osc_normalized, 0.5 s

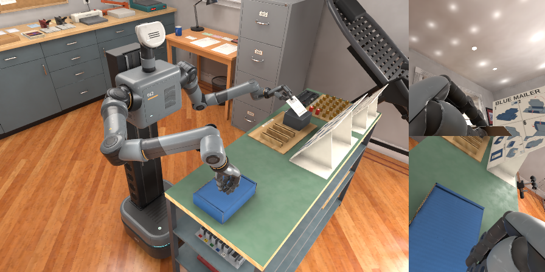R 640 -167 1010, -5 -19 -98, 27 94 -20, 0, tips 16 41 123, 24 52 124, 6 50 124, -13 52 121. L 494 629 1004, 95 -4 -31, -30 -37 -88, 0, tips 17 -41 123, 24 -51 124, 6 -44 65, -13 -42 58. Base. Camera 1074 -770 1786, -53 61 -59, 75 67 1

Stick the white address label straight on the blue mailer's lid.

[0.000, 0.000, 0.000, 0.000, 0.000, 0.000, 0.99, 0.000, 0.000, 0.000, 0.000, 0.000, 0.000, 0.000, 0.000, 0.000, 0.000, 0.000, 0.000, 0.104, -0.399, 0.156, -0.048, -0.011, 0.028, 1.00, 0.002, -0.006, 0.000, 0.000, 0.000, 0.000, 0.000, 0.000, 0.000, -0.001, 0.000, 0.006, 0.000, 0.000, 0.000]
